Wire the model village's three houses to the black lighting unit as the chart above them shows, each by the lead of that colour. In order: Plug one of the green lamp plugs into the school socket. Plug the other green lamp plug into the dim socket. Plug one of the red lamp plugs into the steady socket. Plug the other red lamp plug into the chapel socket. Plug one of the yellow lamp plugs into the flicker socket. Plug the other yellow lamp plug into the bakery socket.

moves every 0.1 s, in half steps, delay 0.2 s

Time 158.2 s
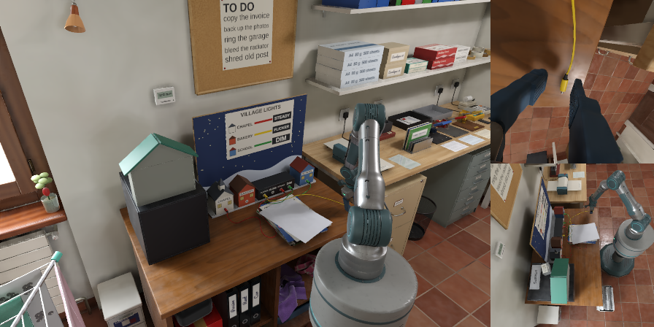C530 R645766598529595515584468544039e618622542

R516542502500490500500
R514542501
R504520500
R498508498
R498510496
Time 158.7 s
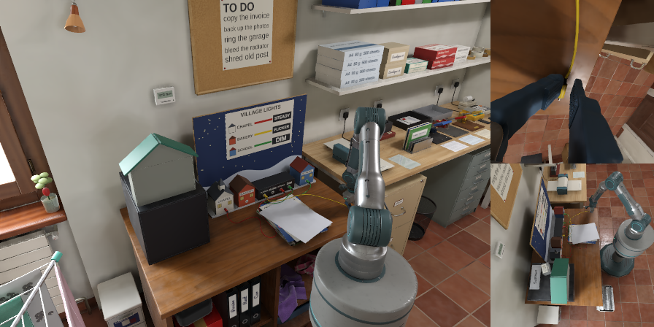C530 R647773599528595516582468548014e621626546

R500510498
R500510498
R500508498
R500508496500500498500
R500506496502500496500
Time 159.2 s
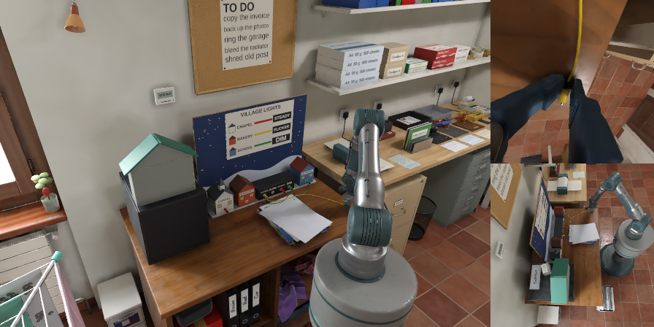C530 R647776599528595516582468548014e621629547

R500506496503500494500
R500506498502500496494
hold
hold
hold
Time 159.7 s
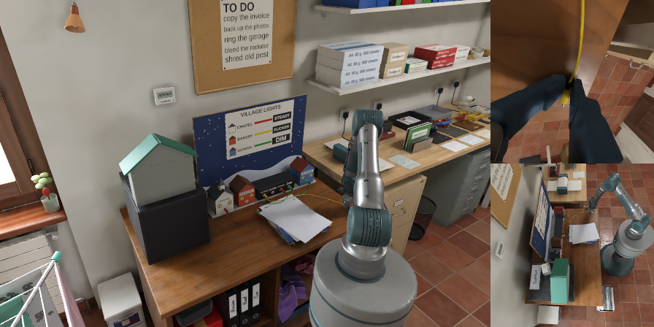C530 R647776598530594518581465547011e620630548

hold
R502506498500500500497
hold
hold
R498496500
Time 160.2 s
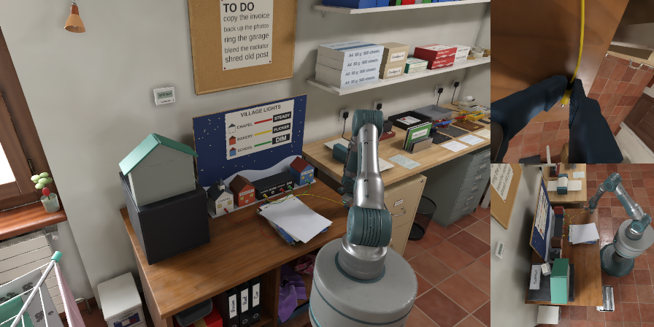C530 R647776598530594518581465547010e620630548

R494486503498504500500
R487466511498512500500
R480452518500524500500
R471456531500542502500
R462468538498558504500
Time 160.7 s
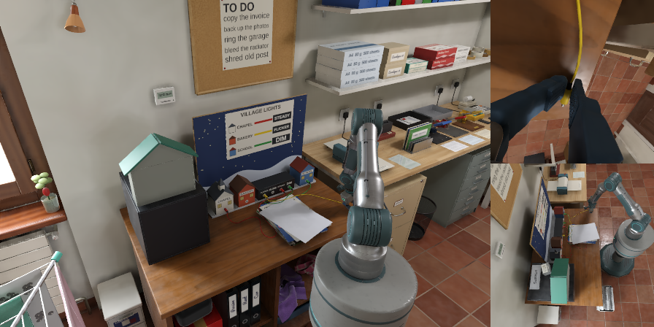C530 R645771601531594515585465540010e617627546

R458478543497566508500
R456480543499568508500
R458480543499568508500
R456480543501568506500
R456480543503566506500
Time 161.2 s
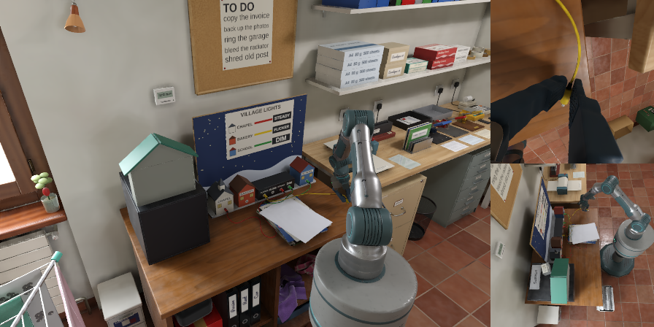C530 R636766611530595498595470495010e612630549

R454482541503566506500
R450482541503564508500
R446482544505562508500
R440482545507560505500
R436484543507558505500
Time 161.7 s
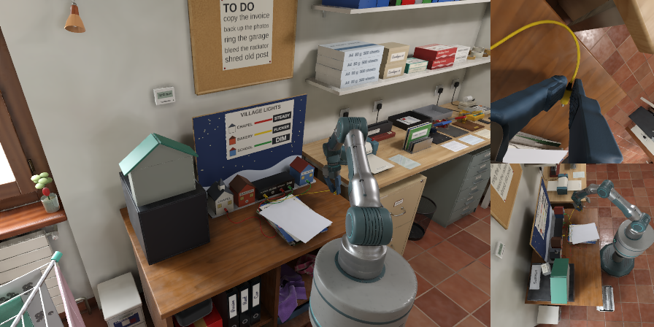C530 R624761622519597485578476442010e609640555

R432484543507556505500
R432484543507556505500
R428484542507556505500
R423484536506554503500
R412486521506546501500
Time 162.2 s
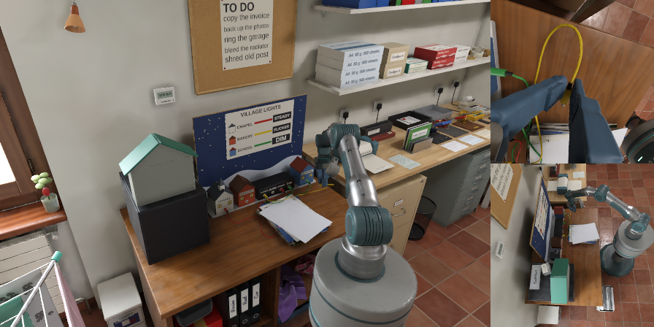C530 R606757635506599484535483408010e603651560

R400488509504538500500
R391488497502532500500
R390488489502528502500
R391490475500524502500
R394492463500518502500
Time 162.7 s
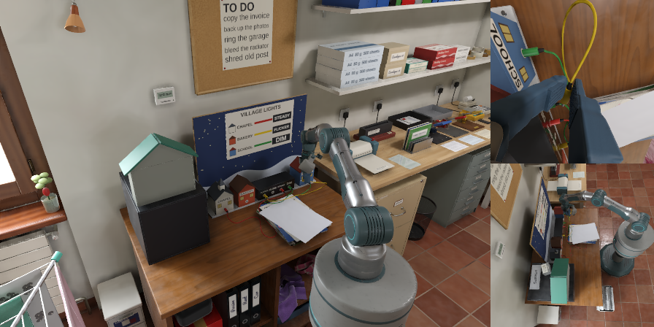C530 R581755638501599486502486401010e592653560

R394496453500514500500
R398496446500510500500
R399496442500512500500
R401498442498514502500
R405500440492524505500
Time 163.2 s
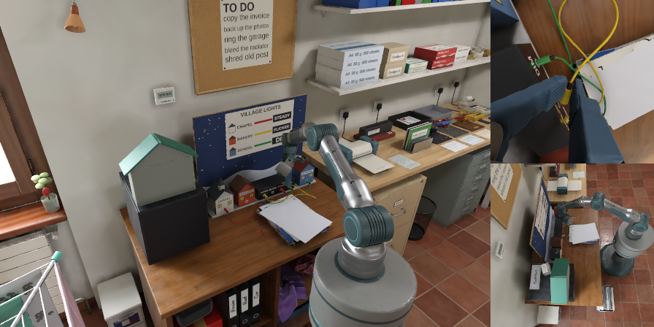C530 R557754628499599486490486402010e581648555

R411502441486534505500
R417502440483542508500
R419502440481546510500
R423504442481550512500
R426508444481552514500
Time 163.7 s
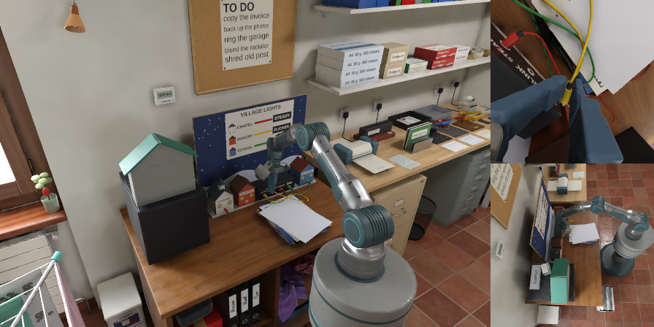C530 R533755613491597478465477409010e571644551

R432516447483554514500
R438522450486556516500
R447524457488552515500
R460520466491546513500
R473512477495532509500
